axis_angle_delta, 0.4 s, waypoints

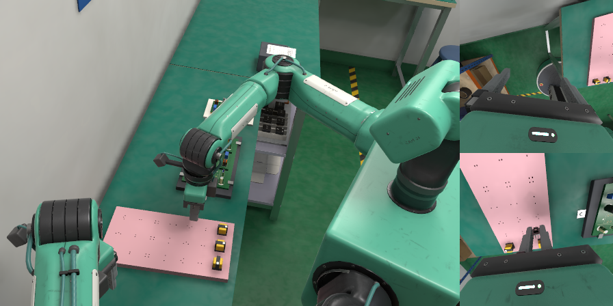R 469 -12 78, 0 0 -100, 42 -91 0, 15. L 440 376 223, 0 0 -100, 0 -100 0, 110. Camera 109 632 915, 31 -69 -65, -86 -49 11

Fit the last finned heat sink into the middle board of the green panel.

right position: 4.6 -13.6 0.0; rotation: -0.16 -0.08 -0.98 2.0; gripper: 0.0
left position: 0.0 0.0 0.0; rotation: 0.69 -0.72 0.09 0.1
